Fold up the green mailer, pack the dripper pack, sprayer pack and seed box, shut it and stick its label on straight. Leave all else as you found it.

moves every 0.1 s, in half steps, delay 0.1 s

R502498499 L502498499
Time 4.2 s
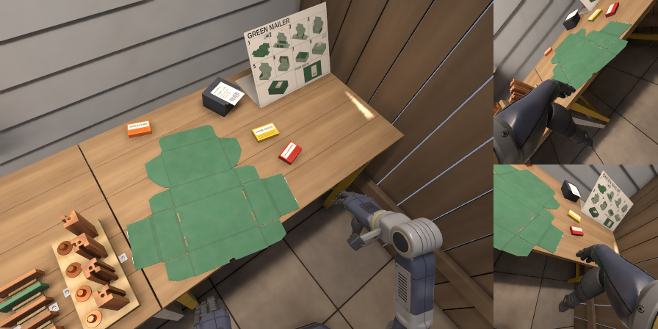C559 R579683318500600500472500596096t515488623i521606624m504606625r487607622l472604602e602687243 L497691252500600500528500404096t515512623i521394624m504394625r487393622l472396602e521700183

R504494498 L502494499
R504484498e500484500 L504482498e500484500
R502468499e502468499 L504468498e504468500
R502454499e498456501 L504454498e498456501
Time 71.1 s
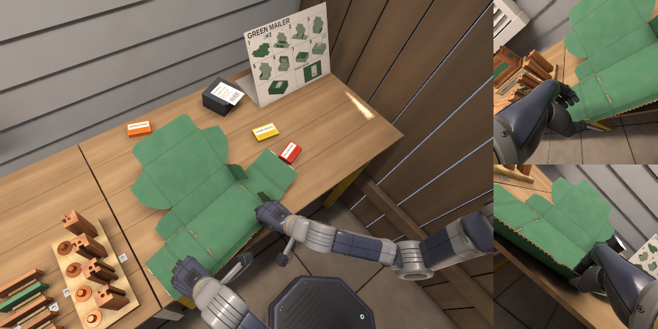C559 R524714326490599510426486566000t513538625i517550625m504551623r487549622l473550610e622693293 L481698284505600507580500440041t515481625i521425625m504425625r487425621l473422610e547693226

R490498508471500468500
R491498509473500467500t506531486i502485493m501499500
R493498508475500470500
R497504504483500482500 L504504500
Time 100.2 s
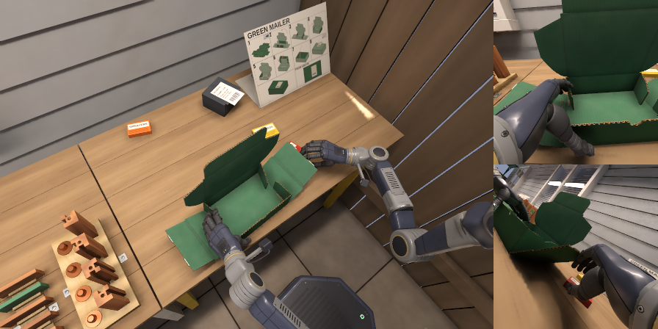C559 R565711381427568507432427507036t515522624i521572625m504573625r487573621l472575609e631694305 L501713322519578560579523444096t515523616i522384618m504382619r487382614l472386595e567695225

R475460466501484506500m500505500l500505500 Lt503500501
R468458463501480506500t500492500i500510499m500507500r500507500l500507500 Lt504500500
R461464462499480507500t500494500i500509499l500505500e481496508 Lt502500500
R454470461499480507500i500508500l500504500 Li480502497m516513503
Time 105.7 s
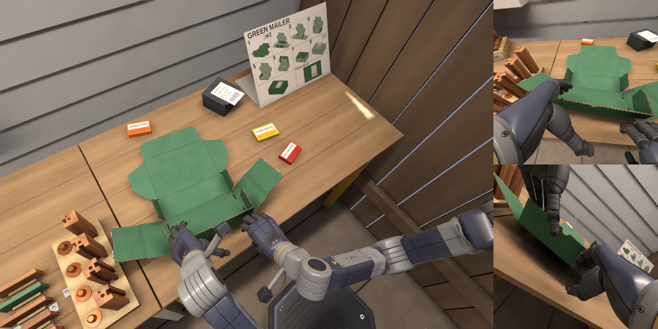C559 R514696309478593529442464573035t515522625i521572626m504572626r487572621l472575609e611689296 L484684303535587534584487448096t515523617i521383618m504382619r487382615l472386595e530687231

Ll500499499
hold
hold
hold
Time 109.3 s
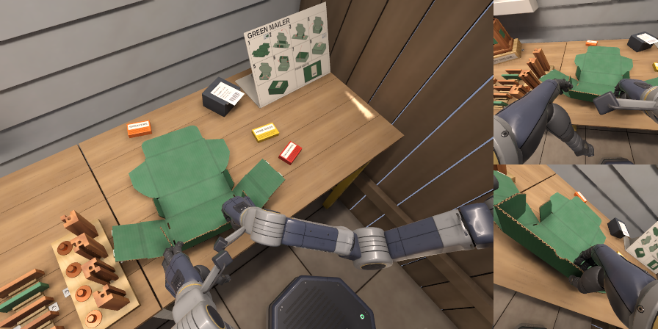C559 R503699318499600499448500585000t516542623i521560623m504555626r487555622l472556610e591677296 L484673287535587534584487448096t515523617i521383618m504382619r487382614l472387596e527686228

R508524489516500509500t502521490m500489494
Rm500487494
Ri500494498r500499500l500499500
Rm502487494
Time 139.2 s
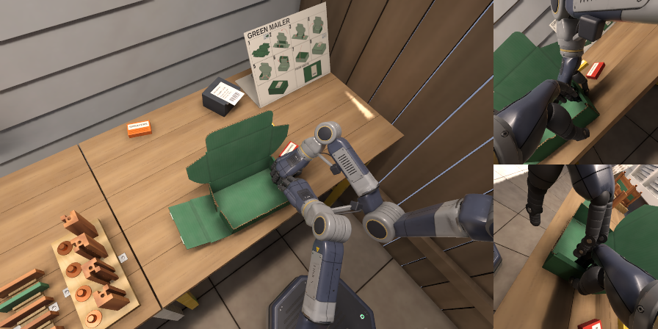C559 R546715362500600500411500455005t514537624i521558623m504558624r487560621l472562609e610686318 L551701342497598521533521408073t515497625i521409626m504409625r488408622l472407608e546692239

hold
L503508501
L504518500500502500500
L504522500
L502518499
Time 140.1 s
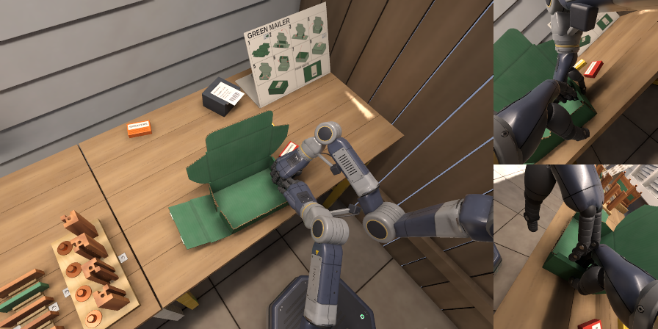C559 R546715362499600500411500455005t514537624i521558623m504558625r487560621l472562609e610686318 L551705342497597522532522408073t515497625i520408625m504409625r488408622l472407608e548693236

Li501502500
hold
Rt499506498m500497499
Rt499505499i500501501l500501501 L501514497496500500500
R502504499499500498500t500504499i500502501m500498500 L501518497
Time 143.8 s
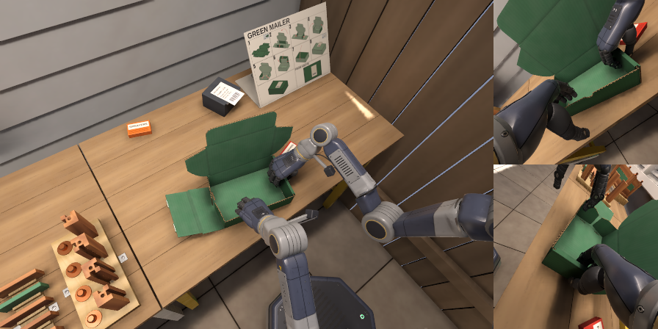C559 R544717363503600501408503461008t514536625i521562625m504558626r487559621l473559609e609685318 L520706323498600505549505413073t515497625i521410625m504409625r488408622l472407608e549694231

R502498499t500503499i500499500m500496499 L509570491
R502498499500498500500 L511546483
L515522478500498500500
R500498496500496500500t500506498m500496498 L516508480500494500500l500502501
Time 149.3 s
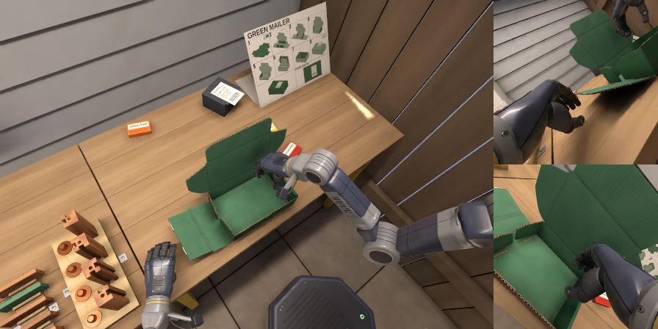C559 R527696352500600500432500573046t515516625i521578626m504577625r487578621l473580609e604686302 L458716300498571571503571429020t515471625i521436626m504436626r488435622l473433609e529687226

R499576498
R504580500
R504568500
R502554499 L502498499500502500500
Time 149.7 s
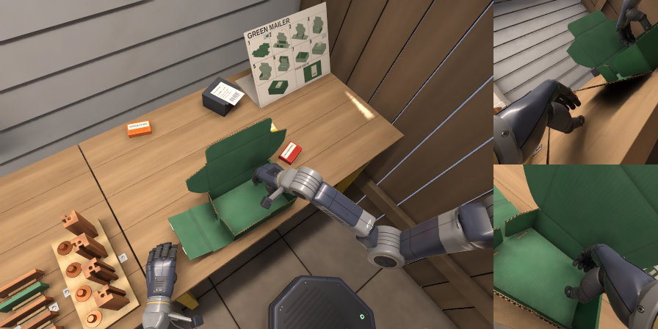C559 R526712352500600500439500579046t515516625i521578626m504577625r487578621l473580609e610689301 L459717301498570571502571430020t515471625i521436626m504436626r488435622l473433609e529687226

R502542499
R503532501 L505498502
R504524500 L512498505t500501500i500498500m500499500r500499500l500499500
R504512500 L519492510t500503500i500497500m500497500r500498500l500498500
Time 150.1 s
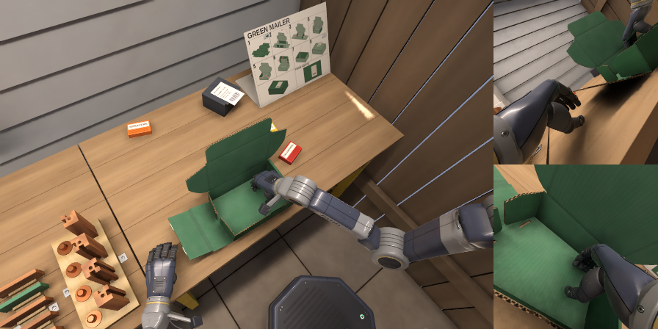C559 R526721352500600500439500579046t515516625i521578626m504577625r487578621l473580609e612690301 L459717301499570571502571430020t515471625i521436626m504436626r488435622l473433609e529687226

R504508498 L526486513502502499500t500501500i500499500m500499500r500499500l500499500
L527480515503504501500t500505500i500495500m500495500r500495500l500495500
Ri501500500 L527476517504508500500t501501500i500499500m500499500r500499500l500499500
Rt501499500 L530468518504514500500t501509500i501490500m500491500r500491500l500491500
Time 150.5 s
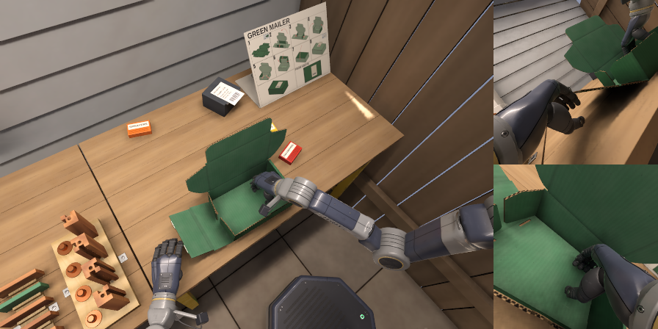C559 R526721352500600500439500579046t514516624i520577626m504577625r487578621l473580609e612690301 L464714304500569572500572431028t514474625i521432626m504432626r488431622l473429609e532689227

Rm501501500 L534460520507522501500t500501500i501496500m500499500r500499500l500499500
L537456526507528501500t500508500i501488499m500492499r500492500l500492500
L539458529506530499500t500511500i500485499m500490500r500490500l500492500
Ri500501500 L542462532508532498500i500485499m500490500
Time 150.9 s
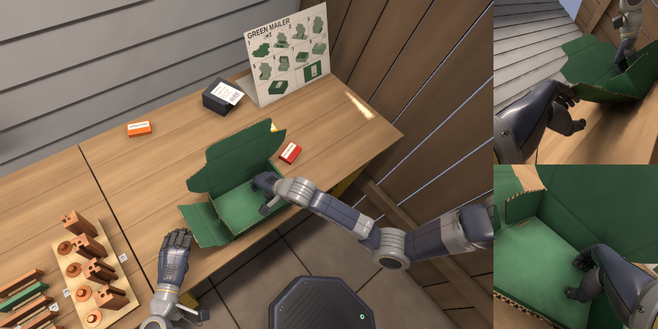C559 R526721352500600500439500579047t515516624i521577625m504578625r487578621l473580609e612690301 L472705309513566574488575435042t515481625i521422625m504425625r488425622l472423610e529687228

L547468536508530498500i500490499m500494500l500494500
L549476539506528499500e478486514
Rt502500500m499501500 L550484541504524498500i500498500
L538490532502518499500i500501500
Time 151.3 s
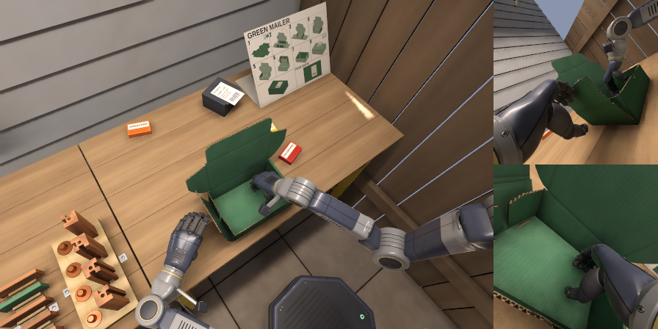C559 R526721352500600500439500579047t514516624i521577625m505578625r487578621l473580609e612690301 L482699316530562572476578443060t515489625i521411624m504417626r488417622l472414610e524684232

L524494519500510500500
L511496508500504500500i500503500
L505498502i500503501
Ri501502500
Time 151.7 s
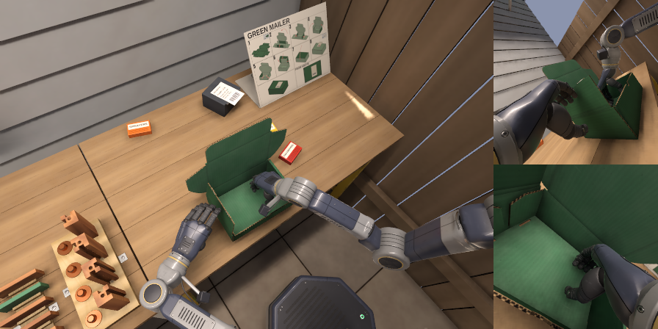C559 R526721352500600500439500579047t515516624i521577625m504578625r487578621l473580609e612690301 L487698320535562570473579445059t515490625i521414625m504417626r488417622l472414610e523684233

Rm500500501 Li501503501
hold
Ri500501500 Li501502500
hold
Ri499499500 L501500502i500501500
Rt503501501m501500500
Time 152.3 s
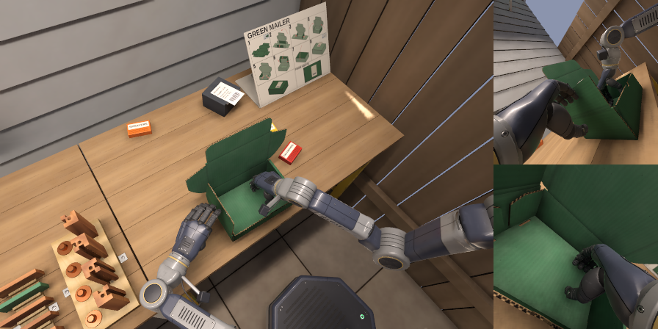C559 R526721352500600500439500579048t515515624i521579625m504578625r487578621l473580609e612690301 L487698320535562570473579445057t515490625i522417625m504417626r488417622l472414610e523684233

hold
hold
hold
L519504517498506501500
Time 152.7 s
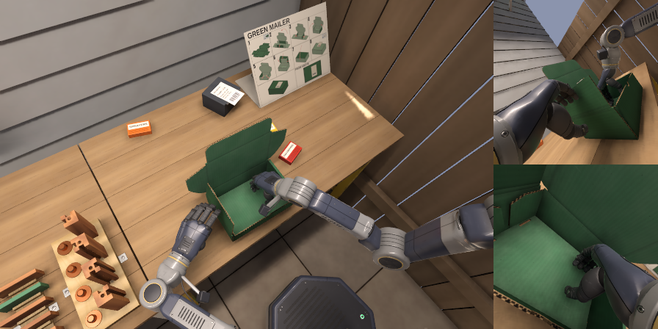C559 R526721352500600500439500579047t515516625i521578625m505578625r487578621l473580609e612689301 L487698320535562570473579445057t515490625i521418625m504417626r488417622l472414610e523683233

Rm499500500 L534510534495512503500i499499500
Rt503500500 L538512541493514504500
L535512540492514507500
L527512529483516514500i500498500
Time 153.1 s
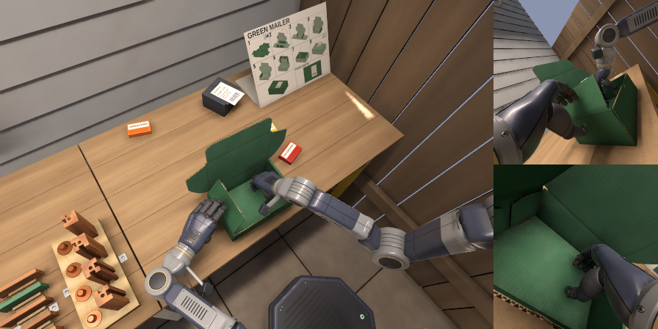C559 R526721352500600500439500579046t515516625i521578625m504578625r487578621l473580609e612689301 L493700326540565565467576445057t515490625i520419625m504417626r488417622l472414610e522682238

Rt503500500 L519510517470520521500i501497500
Rt503500500 L515508510466520525500
L514510508467518527500
L514510508469516526500e470472512
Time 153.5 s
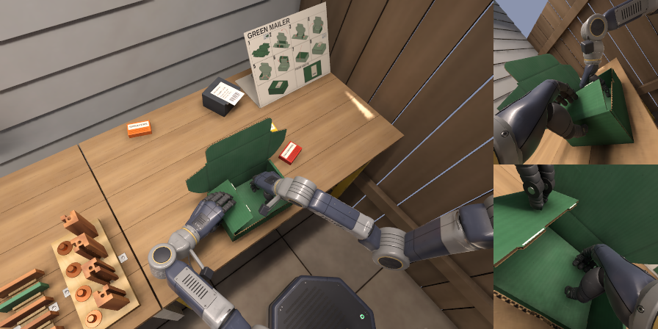C559 R526721352500600500439500579047t515516624i521578625m504578625r487578621l473580609e612690301 L496704329536582544447557437058t515490625i521416625m504417625r488417622l472414610e516677241

Ri501500500 L513510507472514524500i500501500
L506506503482508517500
hold
Rt503500500
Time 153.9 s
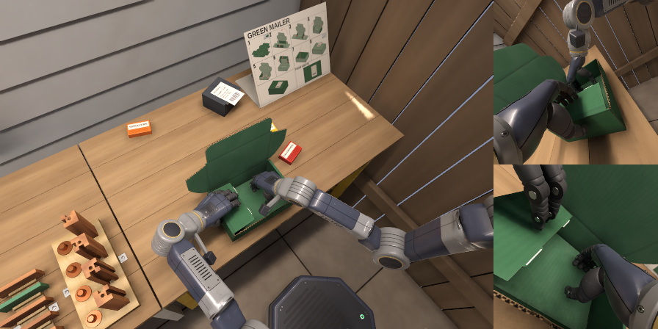C559 R526721352500600500439500579047t515516624i521578625m504578625r487578621l473580609e612690301 L498706330526593527435537434058t515490625i521416625m504417625r488417622l472414610e512673243

hold
L503502501498502501500
Ri500500501m500500501 L506508503488504511500
L509516504476506522500
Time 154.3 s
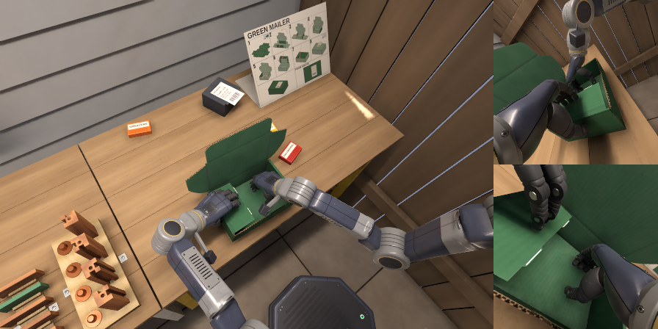C559 R526721352500600500439500579047t515516624i522578625m504578625r487578621l473580609e612690301 L498706330525593525434536434058t515490625i521417625m504417625r488417622l472414610e512673243

Rt503500500i499500500 L512520505473506526500m501501500
Rm501501500 L511522503477506524500t500496500i500504500m500504500r500503500l500503500
L505522502482506521500t500492500m500502500r500505500l500506500
Rt500500501 L504524500485508518500t500493499
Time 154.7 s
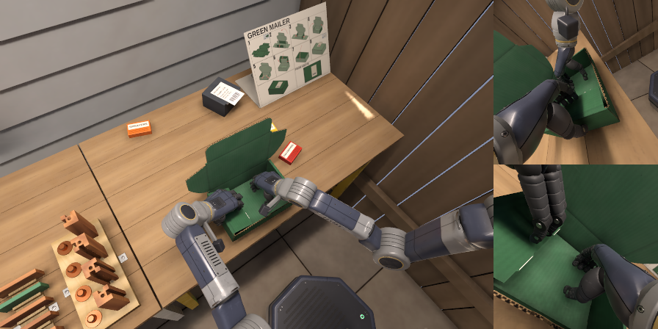C559 R526721352499600500439499579047t517516624i521577625m504577625r487578621l473580609e612690301 L499711330508599507426511433055t515488625i521419625m504418625r488418622l472416610e510670246

Rt499500500 L504522498490508510500
L501516497494506506500t501494499i500504500m500504500l500503500
Rt499500500 L500510496497504504500r500502500
L499504494t500494500i500504500m500505500l500503500
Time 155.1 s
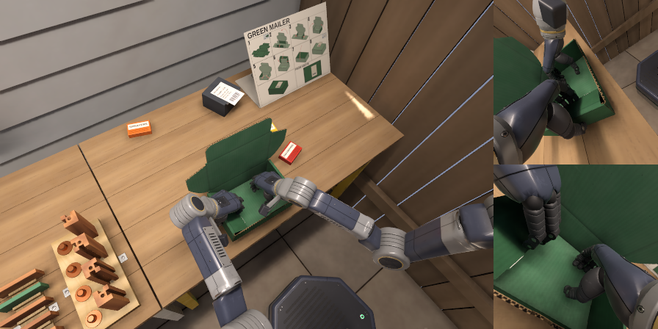C559 R526721352500600500439500579047t517516624i521577625m505578625r487578621l473580609e612690301 L498714329500600500423500436048t515484624i521422625m504419625r488422622l472422610e510669248

Rt498500500i501500500 L497502495r500502499l500503500
Rm499501500 L497500495t500495500i500504500m500504500r500502499l500503500
L495500496i500504499m500505499r500501500l500503500
Rt497500500i500501500 L494500494t501496499i500505499m500506499
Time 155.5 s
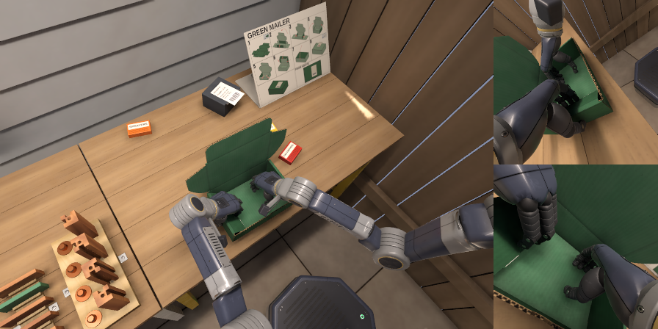C559 R526721352500600500439500579046t517516624i521577625m504578625r487578621l473580609e612690301 L498715328500600500422500437042t515480624i521424626m504422626r488423621l472425610e510669247

R504506500m500501501 L494498494502500499500t501496500l500502500
L494496494503500496500t501496500r500501500l500502500
L494494494503500496500t500497500i500503500
Rt497500501 L494494494503500496500t500497500i500504500m500504500l500502500
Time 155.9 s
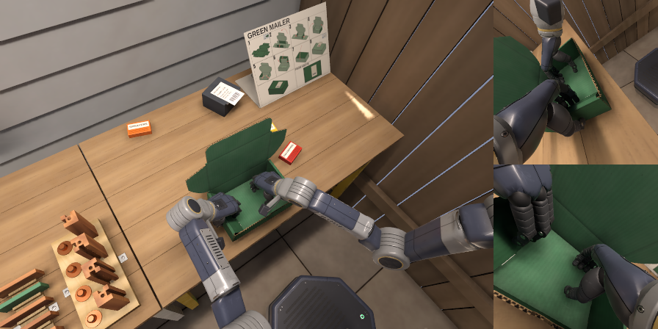C559 R526721352500600500439500579047t516516624i521578625m504578625r487578621l473580609e612690301 L496715327502600501422502437035t516475624i521426625m504424625r488424622l472428610e510669247

Rm500501501 L494494494504500495500r500501500l500502500
L494494494504498495500t500498500i500505500m500505500l500502500
L494496497504498495500t500498499i500505499m500505499r500501500l500502500
Ri500499500 L491498500506500494500t500498499i500506499m500506499l500503500
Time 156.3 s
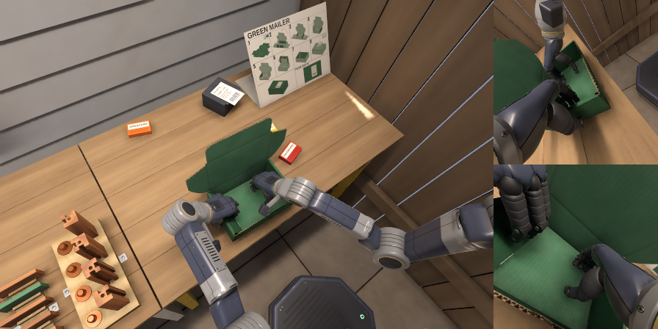C559 R526721352500600500439500579046t515516625i521578625m504578626r487578621l473580609e612689301 L496714327505600504423507437031t516472624i521428625m504426626r488425622l472430610e510669246

Rt497499499 L490500503507500492500t500498500r500501500
Rm500501500 L491502505507500492500t500498500l500501500
L491502505507498492500t500497500i499504500m500504499r500501500l500502499
L493500504509498491500t500496499i499505499m500504499r500501500
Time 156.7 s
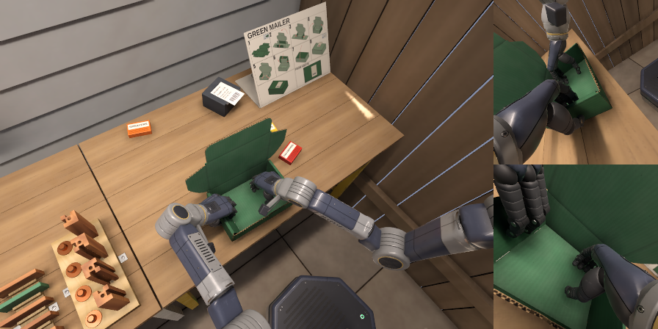C559 R526721352500600500439500579047t514516624i521577625m504578625r487578621l473580609e612690301 L494714327511599509423514438024t516470623i521431625m504429625r488426622l473431610e509668248

L494500501512500489500t500495499i500505499m500504499r500501500
Rt499499500 L496498500515500485500t500493498i500505499m500504499r500502500l499501500
Rm500499500 L496496500515498482500t500493498i500505499m500504499
Rt500499500 L497496499515498482500t500492498i500505499m500504499r500502500
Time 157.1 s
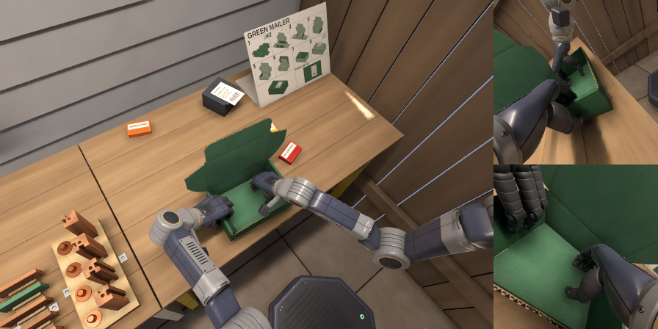C559 R526721352500600500439500579047t514516624i521577625m504578625r487578621l473580609e612690301 L493714328521596517425527440020t516468623i521434625m504432625r488427622l473431609e509668249

L498496501515498485500t500491498i500505499r500502500l500502500
L500496500511500487500t500490497i500506499m500504499
Lt500488496r500502500
Rt501499500 L503496501t500486496i499507498m500505499r500502500
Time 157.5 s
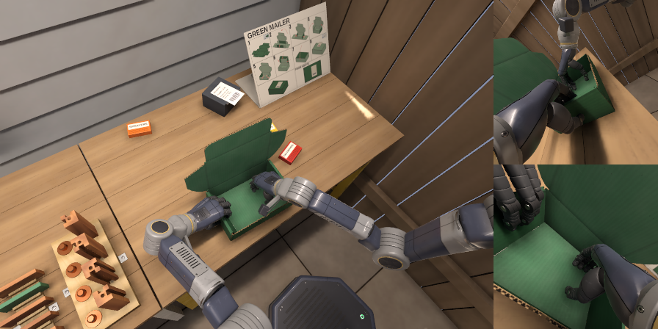C559 R526721352500600500439500579047t514516624i521577625m504578625r487578621l473580609e612690301 L493714328531592525429540442018t516468623i521436625m504433625r488430622l473429609e509667250

Ri500501500 L503496501497498504500t500485496i499508498r500502499
L503498501495498507500t501484495m501505499r500503499
L505498502490498515500t501482494i500509497m501506498
L506500503482498521500t501481493i500510497m501507498r500502500l501503499
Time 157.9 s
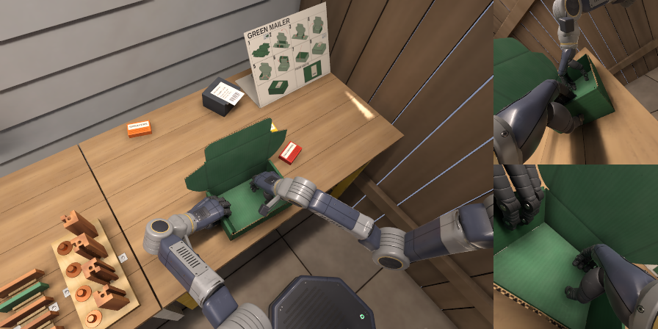C559 R526721352500600500439500579047t514516624i521578625m504578625r487578621l473580609e612690301 L493714328527593522427535441017t516467623i521436625m504434625r488431621l473430609e509668249

Rt501499501 L506502503479500525500t501479492i500510497m500507498l501503500e494496494
L506504503479500525500t502478492i499510497
Rt502499501 L505506502478500523500t502477491i499511497r500502500l500501500
L504508503478500523500t502475490m500507498l499501500
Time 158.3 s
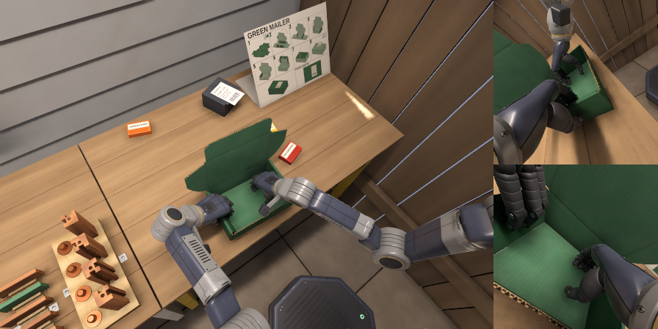C559 R526721352500600500439500579046t515517624i521578625m504578625r487578621l473580609e612689301 L493714328510599509423513438016t516467624i521437624m504435625r488432621l474433609e508667248

Rt501497500 L503510501486498517500
L502510499493498508500t503472488i500512496r500502500
hold
Lt503470486m500507498r500502500l500502500
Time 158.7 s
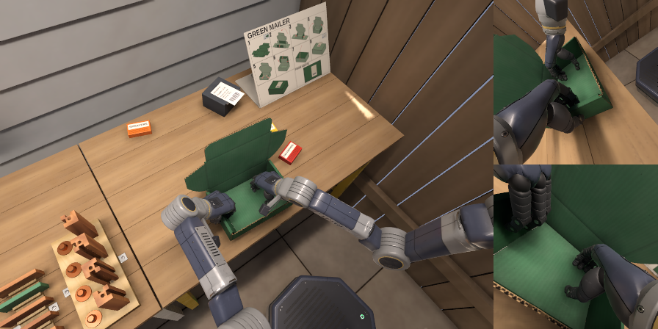C559 R526721352500600500439500579046t515517624i521578625m504577625r487578621l473580609e612689301 L494714329500600502423501437016t515468624i521439624m504435624r488434621l473434609e508667249

Rm500501500 Lt504468485m500508498r500503500
Rt501497500
L498510496497500499500t504467484i499513496r500503499l500502500
Ri500499500 L498510496503500494500t504466483r500504499
Rt501496501 L497508495509500488500
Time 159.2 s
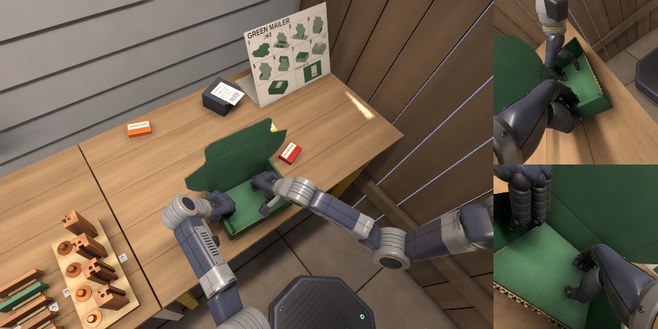C559 R526721352500600500439500579046t515516624i521578625m504577625r487578621l473580609e612689301 L494714329503600503422505437016t516468624i521438624m504435625r487434621l473436609e508667249

L497508495512498484500t504464482i499515495m500509497l500502500
L498506496511498483500
L498504496513498482500
L498504496514498483500
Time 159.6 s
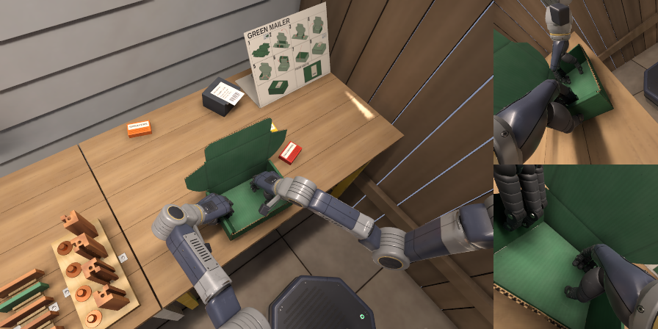C559 R526721352500600500439500579046t515516625i521577625m504578625r487578621l473580609e612689301 L493714328516598513424520438015t515466623i521438625m504435625r487433622l473434610e509668248

L499502498514498483500t505466483i499516494r501506498l500505499
Ri500501500 L499502498515498482500
L501500497517498481500
L502498499517498481500
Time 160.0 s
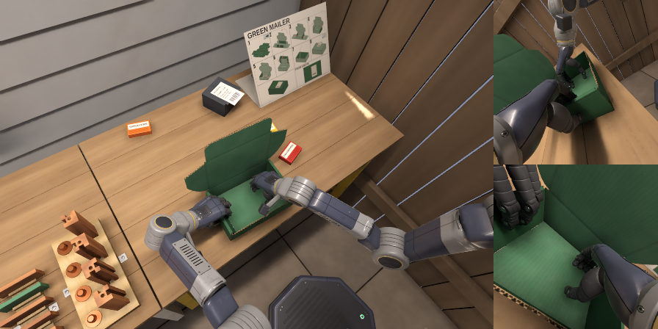C559 R526721352500600500439500579047t515516625i521578625m504578625r487578621l473580609e612689301 L493714328528593522427536442014t515465623i521437625m503435625r488433622l472431610e509667250

L502498499514498483500
L503496501511496487500t505469484l501508498
Rt502497500 L504496503509496491500
Lt504470485i499513495
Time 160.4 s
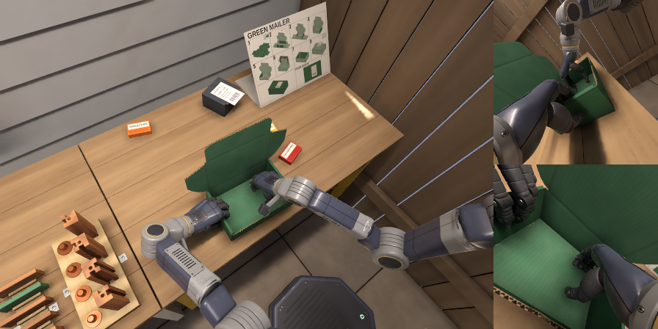C559 R526721352500600500439500579048t515515625i521578625m504578625r487578621l473580609e612689301 L493714327536589528430545444009t516463622i521440624m504438625r488435621l473431609e509666251

L503496505501496502500m501506498l500507499
Rt501500500i500499500 L502496504497496506500
Rt501507499i500497500m500498500 L505496504492496511500
Rt501512499i500494500m500497500 L505498504486496517500i500514495r500504499
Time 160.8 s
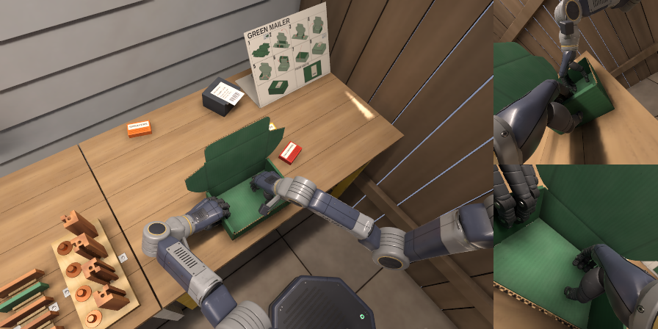C559 R526721352500600500439500579047t515515624i521578625m504578625r487578621l473580609e612689301 L493714328530592525428539443009t517463622i520440624m504438625r488436621l473432609e509667250

Rt501514498i500493499m500496499 L506500503485498518500t503471486
Rt500508499i500495500m500498500 L506500503484498520500t503469485i499516494m500508497e496500489
Rt499500500i500498500 L506502503482498521500m500508497l500505499
Rt499489502i500503501m500503501 L506504503482498521500t503468484i499516494m500508497
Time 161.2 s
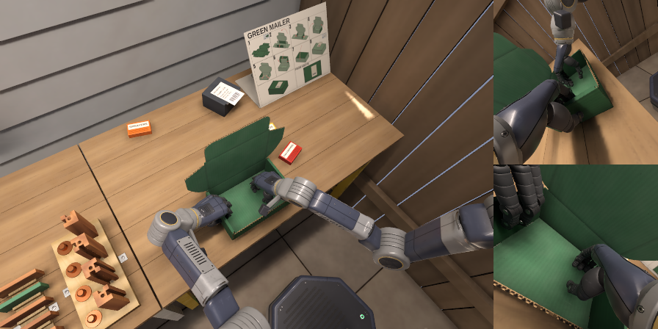C559 R526721352499600500439499579033t516527623i521574625m504575625r487578621l473580609e612690301 L493714328515598513424520439008t516463623i520441624m504439624r488437621l473435609e508667248

Ri500504500 L505508504482498521500
Rt500490501i500504500 L504508503483498519500t503467483
Rt500491500i500503500 L504510503487498514500
Rt500490500i500501500 L501510502491498509500
